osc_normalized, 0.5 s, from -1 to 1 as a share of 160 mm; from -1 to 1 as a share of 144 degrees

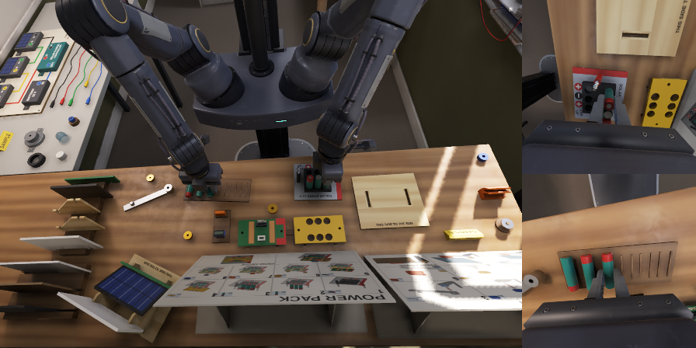R 388 -170 872, 0 0 -100, 8 100 0, 17. L 395 182 922, 0 -1 -100, 100 -3 0, 17. Base. Camera 787 77 1659, -49 -10 -87, 0 99 -11

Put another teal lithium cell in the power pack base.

[0.000, 0.000, 0.000, 0.000, 0.000, 0.000, 1.00, 0.000, -0.001, -0.063, 0.000, 0.000, 0.000, 0.42, 0.000, 0.000, 0.000]
